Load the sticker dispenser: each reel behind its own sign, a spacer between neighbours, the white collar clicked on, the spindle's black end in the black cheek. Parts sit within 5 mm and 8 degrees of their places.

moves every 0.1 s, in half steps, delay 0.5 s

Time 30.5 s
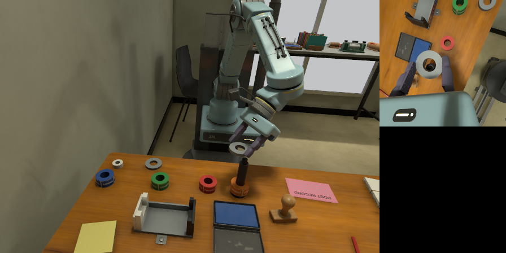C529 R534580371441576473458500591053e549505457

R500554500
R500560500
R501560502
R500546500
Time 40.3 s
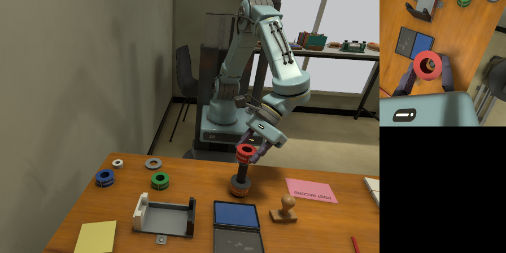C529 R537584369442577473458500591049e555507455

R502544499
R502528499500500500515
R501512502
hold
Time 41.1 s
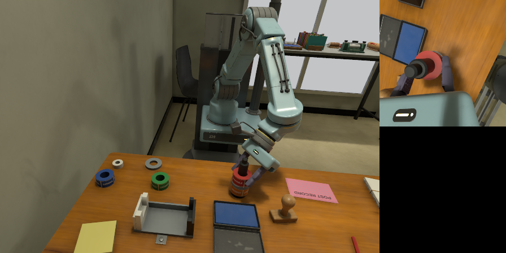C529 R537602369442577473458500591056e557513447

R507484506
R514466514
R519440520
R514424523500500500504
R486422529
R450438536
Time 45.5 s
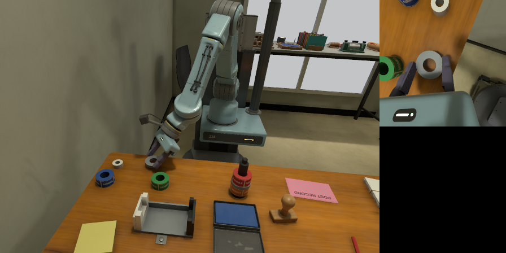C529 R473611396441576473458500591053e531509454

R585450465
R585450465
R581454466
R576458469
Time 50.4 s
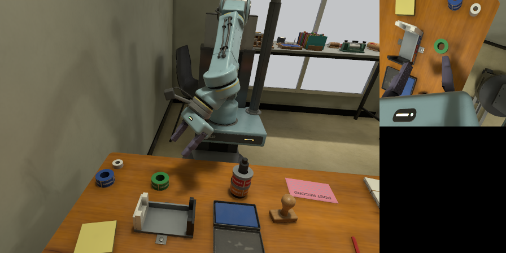C529 R490584377441577473458499591064e538504460

R415544505
R433536506500500500500
R458524504
R481510501
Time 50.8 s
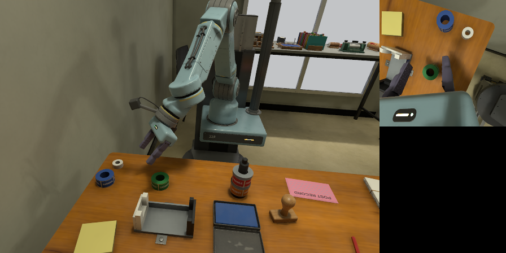C529 R468593379441576473458499591064e527509456

hold
R500500500
hold
R498502501
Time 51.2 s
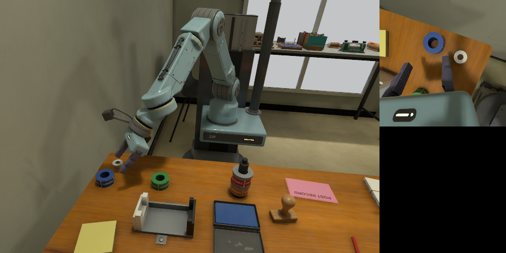C529 R451602380442577473458500591064e516516452

R492512497
R482524492
R471538488
R463544485
R469540487
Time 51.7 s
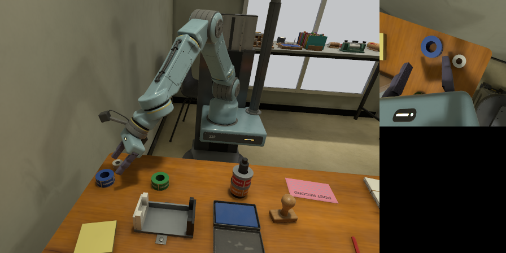C529 R450602380442576473458500591064e514517451

R478528489500500500477
R490512491
R498506494
hold
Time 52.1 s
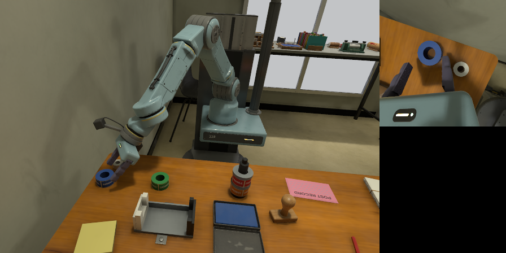C529 R445609378442577473458500591064e512521448

hold
hold
hold
hold
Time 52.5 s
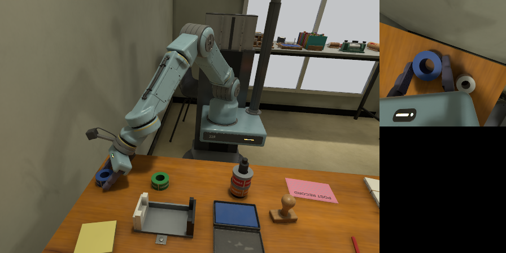C529 R441614376442577473458500591051e507527445

R502482499
R506464500
R530450499
R555446497
R578446494
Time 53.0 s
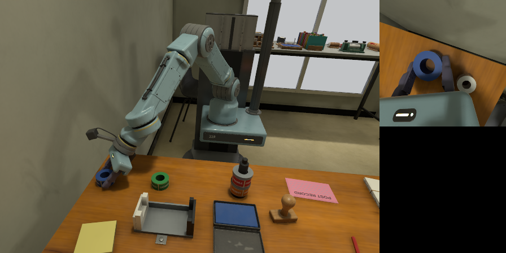C529 R441614375442577473458500591049e507528445

R590452493
R599458494
R599462494
R599464494500500500500
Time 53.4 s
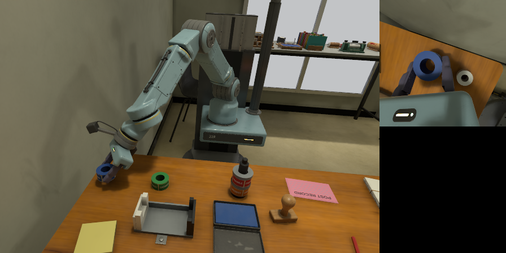C529 R444607375442577473458500591049e509524447

R599466494
R601466493
R600466491
R601466493
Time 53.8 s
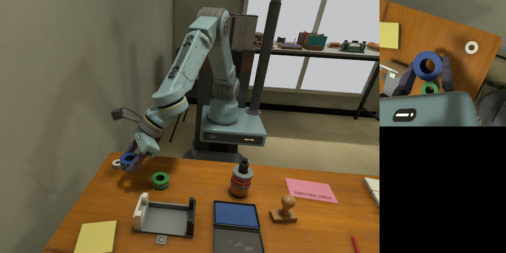C529 R463596374442577473458500591049e522514451

R596466493
R595468493
R588470494
R569476495
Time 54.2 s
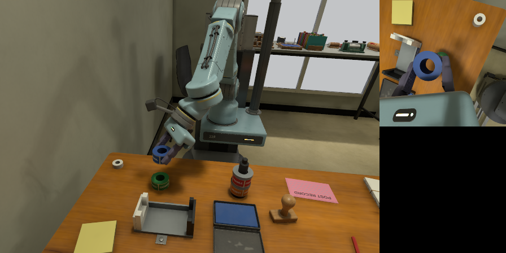C529 R485589373442576473458500591049e534508455

R546486496
R521494498
R506498498
hold
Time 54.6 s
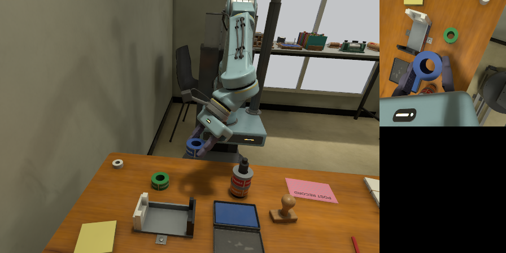C529 R507581372442577473458500591049e544505458

R500500500
R503500501
R516500498
R533502495
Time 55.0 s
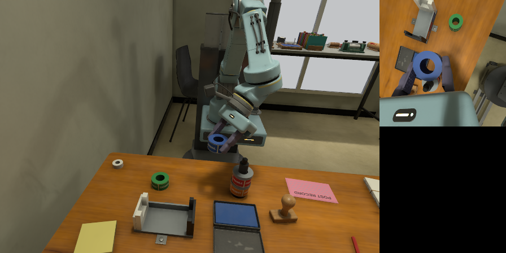C529 R518578371442577473458500591049e548504459

R553504493
R567506494
R567512494
R552520496
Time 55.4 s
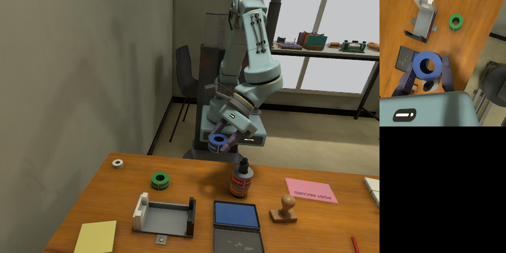C529 R519578371442577473458500591049e548504459

R533528495
R512532497
R502534499
R498534501
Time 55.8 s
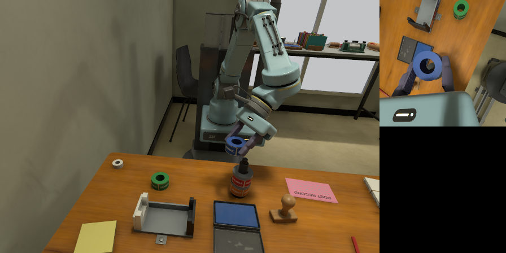C529 R531579370442577473458500591049e553505457

R500530500
R500528500
R500526500
R500522500500500500515
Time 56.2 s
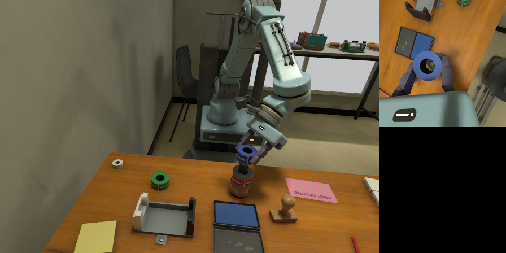C529 R537585369442577473458500591049e556507454

R500510500
hold
R500500500
hold
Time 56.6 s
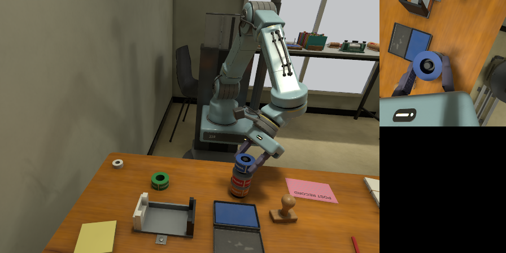C529 R537592369442577473458500591049e557509452

hold
R507486506
R512468513
R518448517
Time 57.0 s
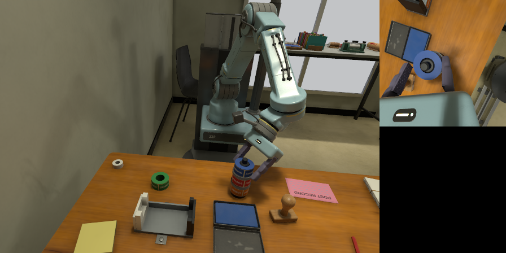C529 R537594369442577473458500591064e557510450

R517442519500500500482
R491454521
R460478523
R428502525
R409518525
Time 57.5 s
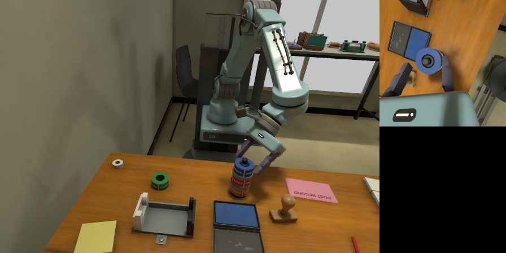C529 R538589371442577473458500591064e557508453

R399528527
R400528526
R400528526
R400530526
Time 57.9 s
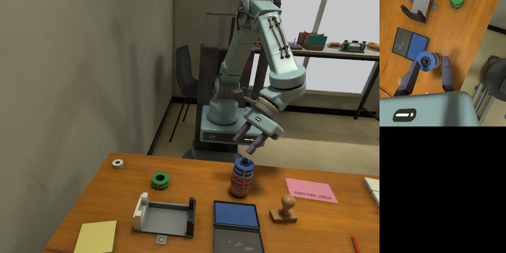C529 R534581375442577473458500591046e556503460

R401530528
R402528525e454506498
R400528526
R400528526
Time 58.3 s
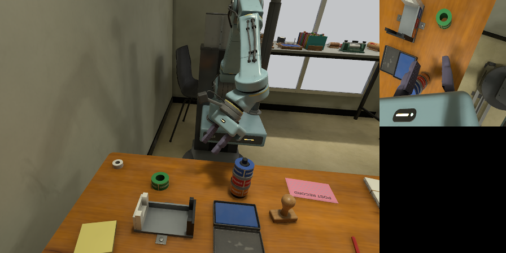C529 R512587381442577473458500591046e548502462

R403528527
R399528529
R404526524
R411524521
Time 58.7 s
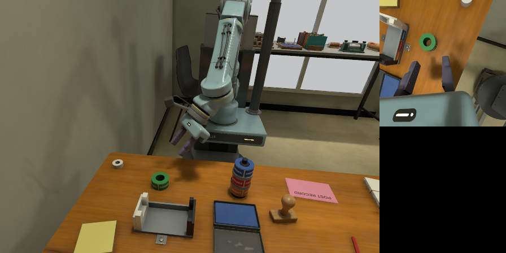C529 R490593387442577473458500591046e539503462

R431520517
R455512512
R479504507
hold
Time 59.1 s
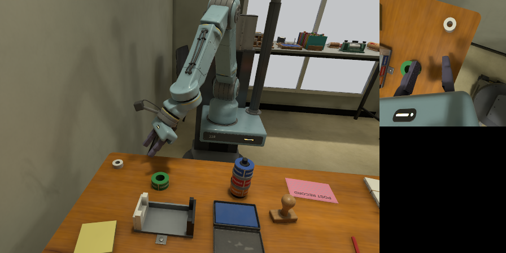C529 R468600392442577473458500591046e529506460

R502500499
hold
hold
hold
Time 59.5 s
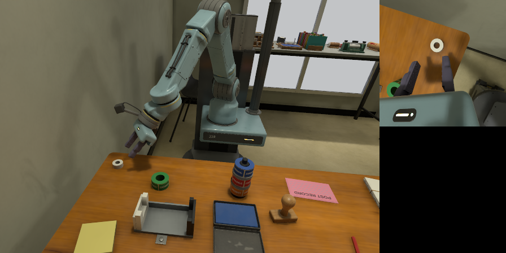C529 R455603396442577473458500591046e521509458

R490512496
R479526491
R471538488
R466542486
R469540487
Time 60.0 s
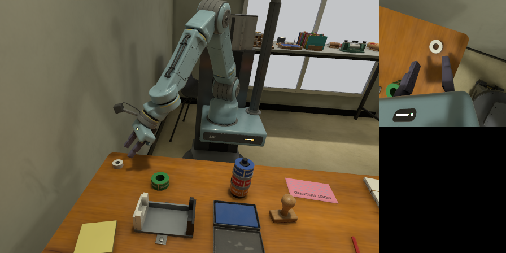C529 R455603396442576473458500591046e521510458

R478528489500500500470
R490514491
R498504494
hold
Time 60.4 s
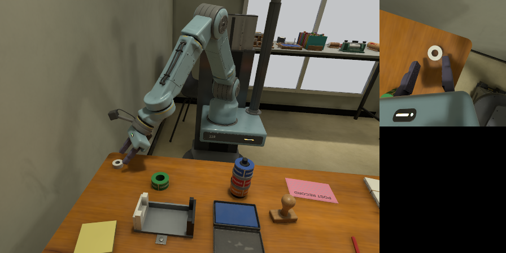C529 R450610393442577473458500591046e518513454

R502500499
hold
hold
hold
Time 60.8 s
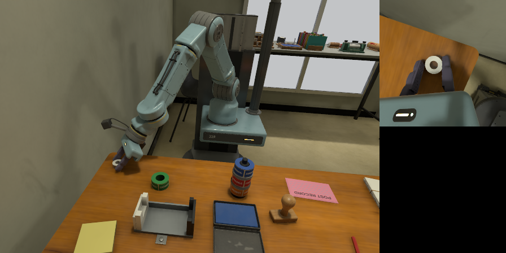C529 R446615391442577473458500591032e514519449

hold
R502484499
R507464497
R531448492
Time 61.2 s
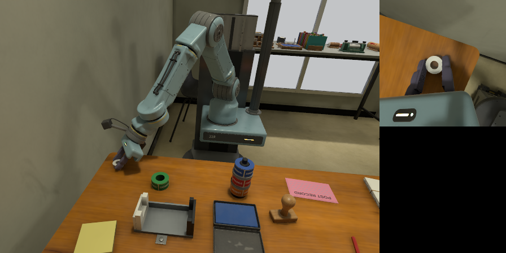C529 R446615391442577473458500591031e515519449

R558444483
R581446475
R593452473
R598460470
R600464470
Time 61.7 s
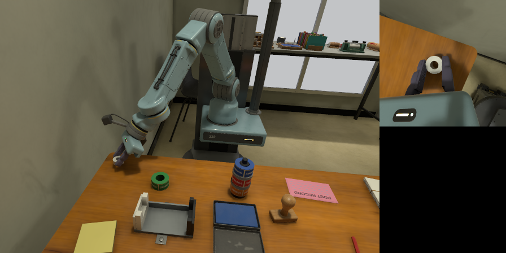C529 R447609391442577473458500591030e514517452

R599466468
R599466468
R600466470
R600466470
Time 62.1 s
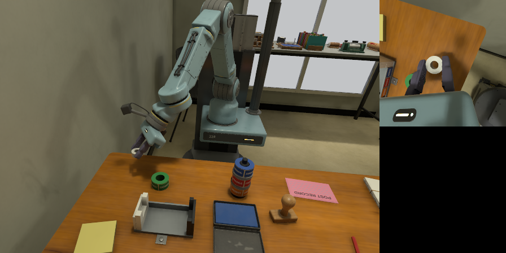C529 R466598385442576473458500591030e523510457

R600466470
R600468470
R596466469
R588470472
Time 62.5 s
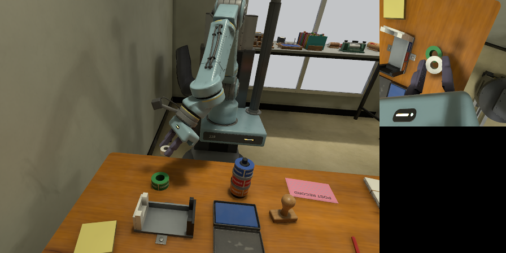C529 R488591379442577473458500591030e534506458

R569478478
R546486485
R521492493
R507496497
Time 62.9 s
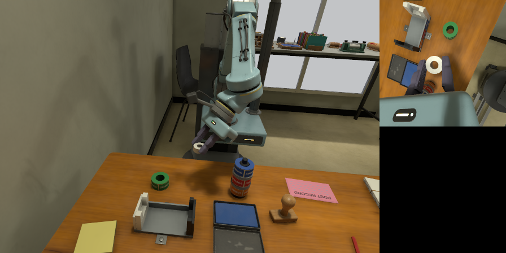C529 R510583372442577473458500591030e543505458

hold
hold
R513502499
R529504497
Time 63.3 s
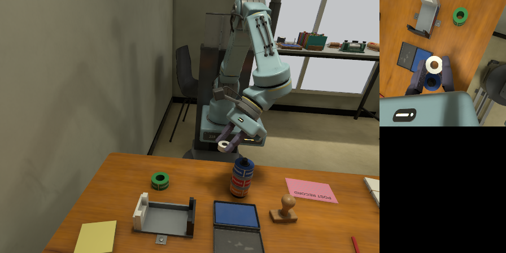C529 R524578368442577473458500591030e550506456

R548506495
R554510495
R546516496
R531522496
R514526498
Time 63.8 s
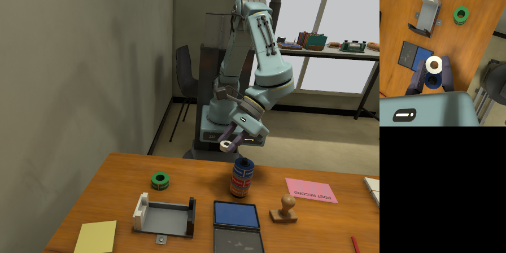C529 R525578368442577473458500591030e550506456

R504524498
R500520500
R500518500
R500510500
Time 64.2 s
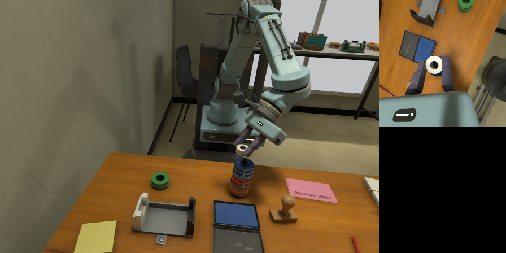C529 R535581367442577473458500591030e555507454

hold
hold
R500506500
R500510500
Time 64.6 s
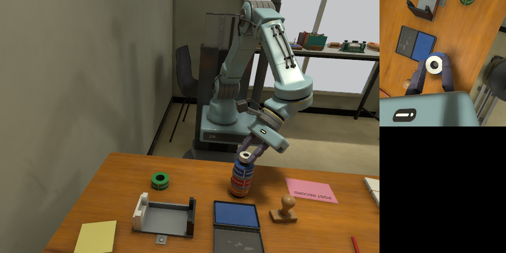C529 R537586367442577473458500591030e556509452

R499512498
R497518499500500500500
R497524499
R497526499
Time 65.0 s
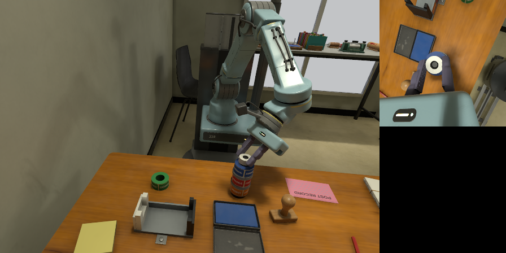C529 R537587367442577473458500591030e556509452

hold
hold
R500516500
R500506500
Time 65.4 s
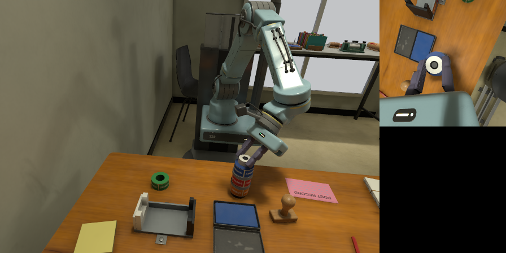C529 R537588367442576472458501591031e556509451

R500496500
R501490502
R501488502
hold
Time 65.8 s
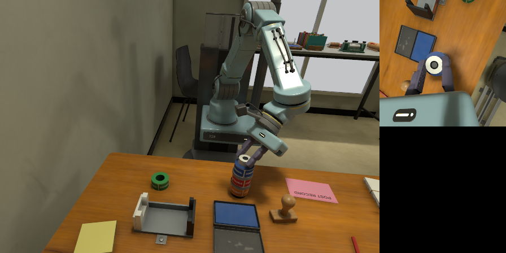C529 R537588367441576471458502591031e556509451

hold
hold
R500502500
R500506500
